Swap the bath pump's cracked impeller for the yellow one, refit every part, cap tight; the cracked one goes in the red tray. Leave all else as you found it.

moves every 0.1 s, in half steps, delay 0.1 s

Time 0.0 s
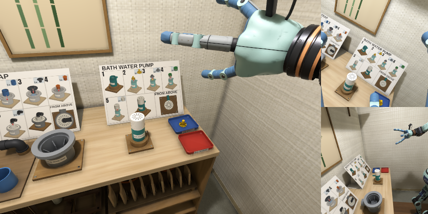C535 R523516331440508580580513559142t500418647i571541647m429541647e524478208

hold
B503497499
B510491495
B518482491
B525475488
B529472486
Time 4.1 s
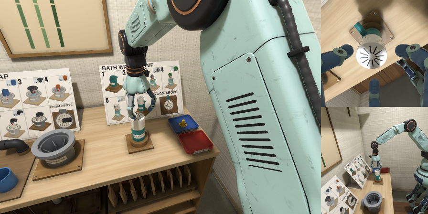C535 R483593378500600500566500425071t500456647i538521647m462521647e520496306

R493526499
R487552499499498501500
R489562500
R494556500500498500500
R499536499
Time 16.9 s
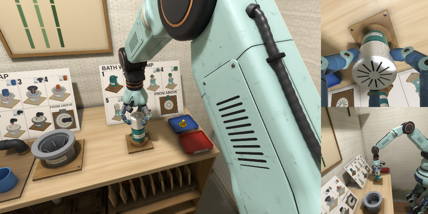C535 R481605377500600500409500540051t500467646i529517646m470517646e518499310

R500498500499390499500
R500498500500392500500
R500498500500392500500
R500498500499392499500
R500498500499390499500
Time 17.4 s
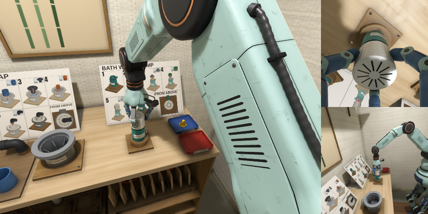C535 R482605377499600500418500442051t500467646i529517646m470517646e518499310

R500498500499390499500
R500498500500392500500
R499498499500398500500
R499498499500418500500i462476475m540478474
R500498500500440500500
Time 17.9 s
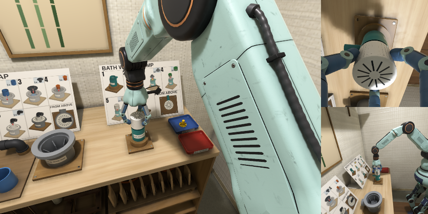C535 R481605377500600500504500400051t500467646i529517646m471517646e518499310

R500498500500468500500
hold
hold
Rt500525490i469481484m532481483
R500496500t500509497i488493496m512493496
Rt500499500i501500500m499500500
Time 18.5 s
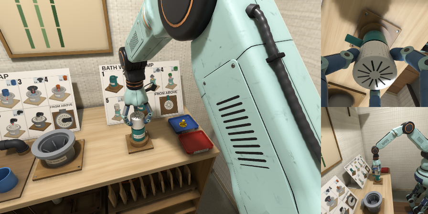C535 R481605377500600500524500403052t500466646i530517646m471518646e518499310

R500494500501504499500t500497500i502501500m498502500
R500496500501524499500t500496500i503502500m496502500
R501498499500550500500
R501502499500578500500
R500504500500596500500t500498500i502501500
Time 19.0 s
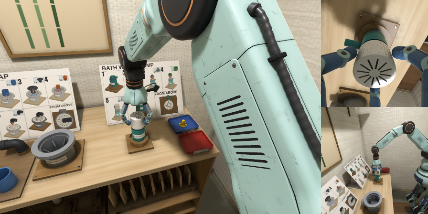C535 R482604377500600500488500401061t500462646i533519646m466520646e518499309

R499504499501602501500m499500500
R500502500501600501500
R500500500500582500500
R500500500500558500500
R500500500500532500500
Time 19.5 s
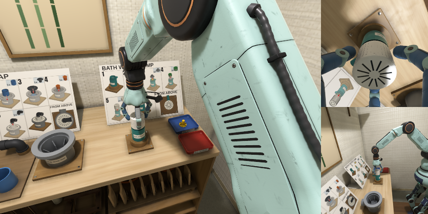C535 R481605377500600500420500440063t500460646i534520646m466520646e518499309

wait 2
R500500500500500500500
hold
Rt500504500i496498500m504498500
hold
Ri496498500m504498500
Rt500504500i496498500m504498500
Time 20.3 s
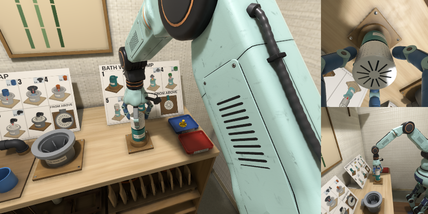C535 R482605377500600500418500443057t500464646i532518646m468519646e518499309

Rt500501500i496498500m499500500
Rt500511497i485491495m515491495
Rt500524491i470483485m531482485
Rt500533484i460477474m541476474
R499498501500486500500
R500498500500462500500t500532485
R500496500500436500500m539477475
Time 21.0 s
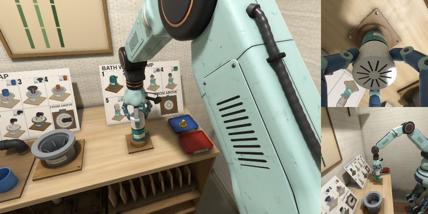C535 R482605377500600500426500433051t500467645i529517646m470517646e518499309

R500496500500412500500
R500496500500398500500
R499494499499398499500
R499494499499408499500
R499494499500428500500
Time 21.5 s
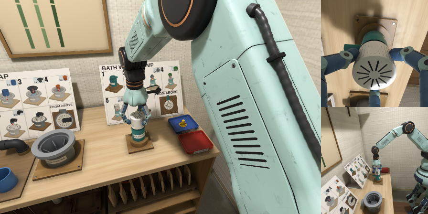C535 R481605377500600500504500400051t500467645i529517646m470518646e518499309

R499494499500454500500
R500500500
R500502500500496500500
hold
hold
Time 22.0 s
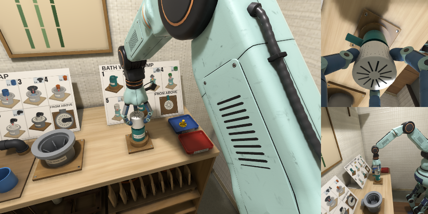C535 R481604377500600500525500403051t500467645i529517646m470518646e518499309

R500478500
R500454500
R501442499
R501442499
R500462500
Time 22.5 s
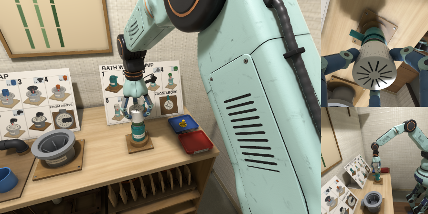C535 R481593377500600500525500403051t500467645i529517646m470518646e520495306

hold
hold
hold
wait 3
R500502500
hold
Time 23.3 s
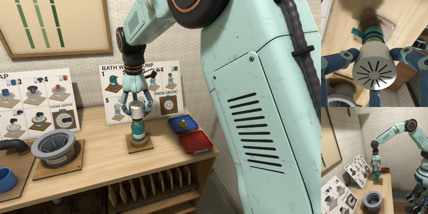C535 R481591377500600500525500403051t500467645i529517646m470518646e520495305

hold
hold
R470502502
R439506502
R411522502
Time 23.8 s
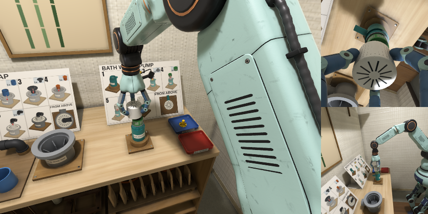C535 R475592377500600500525500403051t500467645i529517646m470518646e517497307

R397542502500498500500
R402568502
R419590502
R442606502
R459616502
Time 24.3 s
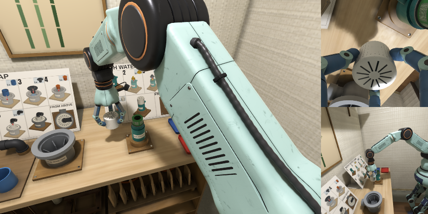C535 R452612377501600499525499403051t500467645i529517646m470518646e501515315

R479600502
R493580501
R500556500501498501500
R500536500
R500516500
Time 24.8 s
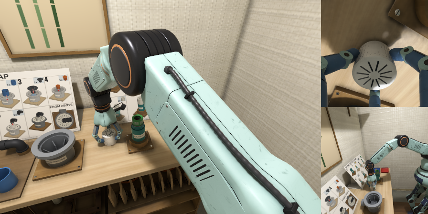C535 R449632377500600500526500403051t500467645i529517646m471518646e497525319

R500504500
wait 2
Rt500516495i478488491m522486491
R500502500t500499500i499500500m501500500
Rt500498500i502501500m498501500
R500498500t500496500i503502500m497502500
R500484500
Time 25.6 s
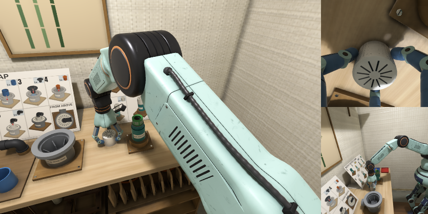C535 R449632377500600500526500403057t500464645i531518646m468519646e497525319

R500470500
R501462499i502501500m498500500
R501464499t500498500i502501500
R500478500t500498501
Ri502501500
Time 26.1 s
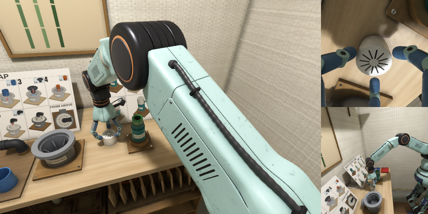C535 R449623377500600500526500403062t500461646i534520646m466520646e498521317

Rt500499501
hold
R500494500t500504500i496498500m504498500
R503468500t500505500i496498500
R508434500
R521402498500502500500t500504499i496497499m504497499
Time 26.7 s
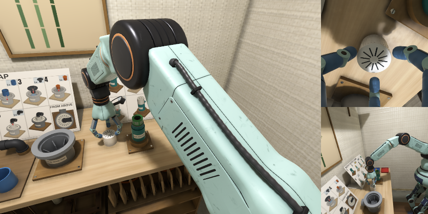C535 R449618377500600500526500403057t500464646i532519646m469518646e500517315

R538386498t500513496i484491495m515491495
R566392498t500505499i495497499m505497499
R591410499t500497502i503502502m496502502
R609450498499502499500
R612494497t500495501
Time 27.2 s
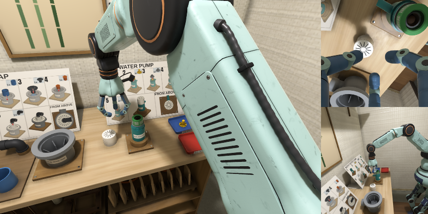C535 R466592377499600501525501403046t500468646i527516646m474515646e514499307

R583534498t500498500
R545558500
R516560501
R501546501
R499526499500500500500
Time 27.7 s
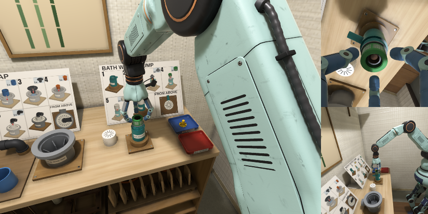C535 R481602377500600500524500403053t500465647i530518647m470517647e518499309

hold
hold
hold
R500500500t500505500i495497500m505498500
hold
Rt500505500m505498500
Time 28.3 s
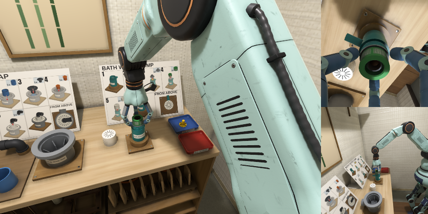C535 R481605377500600500524500403049t500468647i528516647m472516647e518499309

Rt500505500i495497500m504497500
Rt500505500i495497500m504497500
Rt500501500i499499500m502499500
Rt500506498i492495497m508495497
Rt500512495i484491492m516491493
R500498500t500517493i478487489m521488489
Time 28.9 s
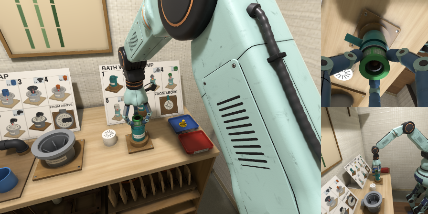C535 R481605377500600500524500403040t500472647i524514647m476514647e518499309

R500486500i479488489
R500474500i480488490
R500466500
R500468500m519489491
R500480500
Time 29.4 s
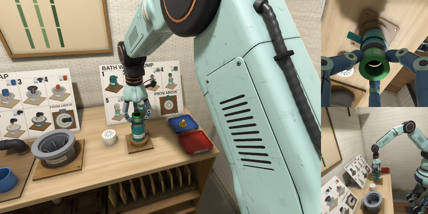C535 R481599377500600500524500403038t500473646i523513646m477514646e519497307

hold
hold
R500500500
R506500500500502500500
R528502494500508500500
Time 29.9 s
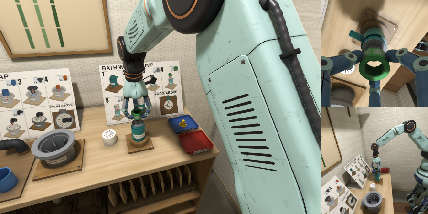C535 R482597377500600500524500403038t500473646i523513646m477514646e519497307

R555506490500516500500
R585518485500524500500
R600536481500530500500
R597562481500530500500
R582584485500526500500
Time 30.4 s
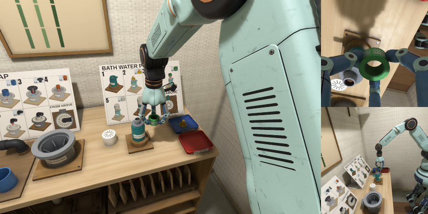C535 R504606373499600500501500400038t500473646i523513646m477514646e527492305

R556600491499518499500
R537606494499510499500
R520594497501506499500
R510576498
R501550499
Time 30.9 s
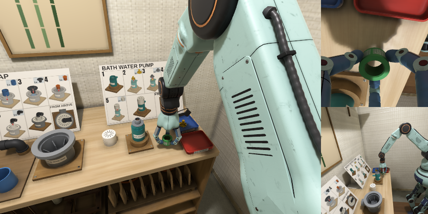C535 R513631372500600500491500400038t500473646i523513646m477514646e528502316

R500530500
R500514500
hold
R500504500
hold
Rt500512495i484492493m514491493
Rt500504498i494497498m505497498
R500502500t500499500i501500500m499500500
Rt500497500i503501500m498501500
R500496500t500495500i504502500m496502500
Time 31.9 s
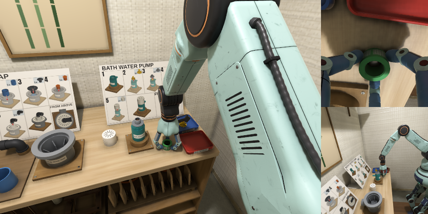C535 R513635372500600500491500400041t500472646i525514646m476515646e527504318

R500478500t500493500i506504500m494503500
R500460500t500495500i505503500
R501470499i503502500
Rm499500500
R500500500
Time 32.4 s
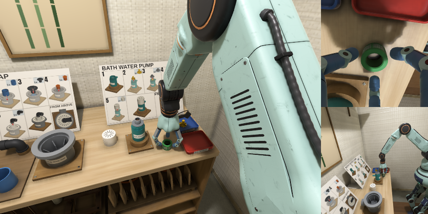C535 R513629371500600500491500400054t500465646i530518647m470518646e528500315

hold
R500496500t500505500i495497500m505498500
R497472500t500511500i490494500m510495500
R496442501i490494500m510495500
R487412502500496500500t500501500i497498499m503498499
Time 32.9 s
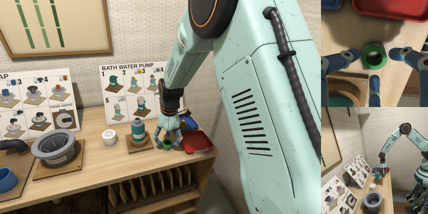C535 R513625372500600500491500400041t500472646i525514647m475515646e529497312

R476390504500492500500t500507498i490494496m509494497
R459390507500488500500t500502500i497498499m502498500
R438400512499482499500t500508498i490495497m509495497
R414422516499474499500t500500501i503502502m498501502
R397450519499468501500t500503499i496498499m505498499
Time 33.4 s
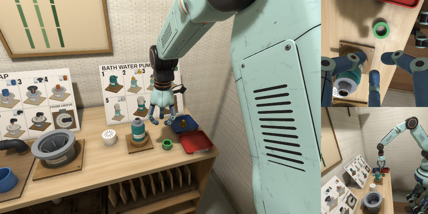C535 R501597374500600501503501400022t500479645i515509644m484509644e527491302

R404496518499470501500t500498501i505503502m496502502
R420532516500476500500t500498501
R452552509500486500500i504502502
R483554503
R497542500
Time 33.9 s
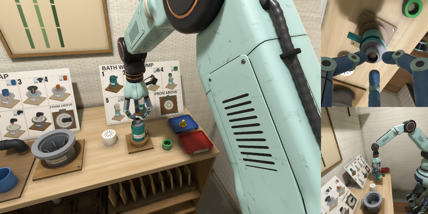C535 R481601377501600500524500403029t500477646i519511646m481511646e518499309

R501528499
R500514500
hold
Rm499501501
hold
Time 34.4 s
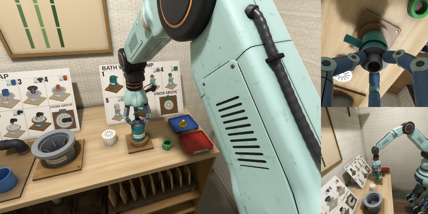C535 R481606377500600500524500403029t500477646i520511647m481511646e517500310

Rt500504501i496498500m503499501
R500500500
R500496500t500505500i496497500m504498500
Rt500501500i498499500m505497500
Rt500502499m501499499
Rt500510496i488493494m511493495
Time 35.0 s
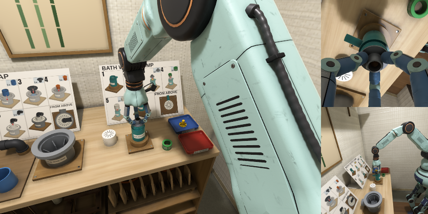C535 R481605377500600500524500403023t500480647i517510647m484510647e517499309

Rt500518491i479488487m519489488
Rt500517492i480488488
R500498500
R500486500i482489489
R500472500
